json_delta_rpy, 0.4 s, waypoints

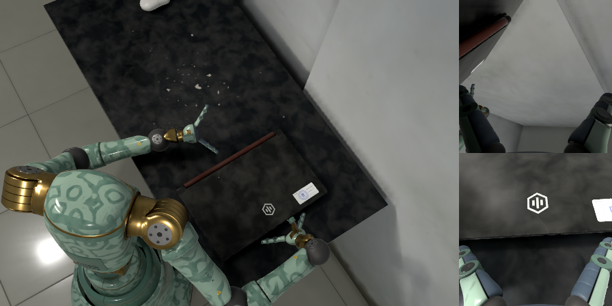R 189 -463 51, 47 51 -72, 73 -68 0, 83, tips 0 -73 79, 0 72 81. L 411 -214 111, 40 -91 15, 59 37 71, 83, tips 0 73 79, 0 -73 80. Camera -215 -310 1382, 40 3 -91, 23 -97 7

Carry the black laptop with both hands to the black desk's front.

{"right": {"position": {"x": 1.0, "y": -2.8, "z": -31.1}, "rotation": {"roll": -7.3, "pitch": 7.0, "yaw": 0.1}, "thumb": {"thumb_x": 0.0, "thumb_y": -0.5, "thumb_z": 0.3}, "index": {"index_x": 0.0, "index_y": 0.8, "index_z": -1.0}}, "left": {"position": {"x": -0.2, "y": -5.2, "z": -31.7}, "rotation": {"roll": 10.6, "pitch": 5.0, "yaw": 8.0}, "thumb": {"thumb_x": 0.0, "thumb_y": -0.5, "thumb_z": -0.1}, "index": {"index_x": 0.0, "index_y": 0.5, "index_z": 0.7}}}
